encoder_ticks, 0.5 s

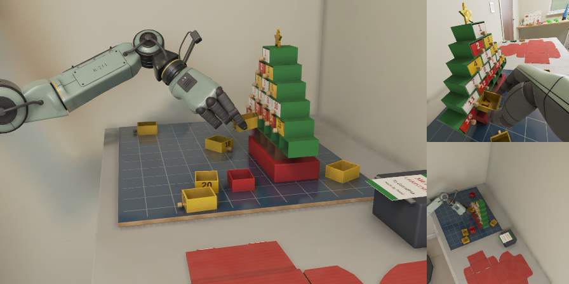R joints -13 18 95 -44 -80 110, 733 -5 98, 69 4 -72, 4 -100 -1, 24, tips 19 26 149, 20 84 150, 8 54 76, -14 51 67. Torso joints 636. Base. Camera 461 -938 363, 22 93 -31, 97 -23 -1
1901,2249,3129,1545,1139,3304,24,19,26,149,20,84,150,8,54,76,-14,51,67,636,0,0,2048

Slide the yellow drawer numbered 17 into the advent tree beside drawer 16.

1896,2357,3018,1540,1035,3290,9,21,37,147,21,74,148,8,54,76,-14,52,67,636,0,0,2048
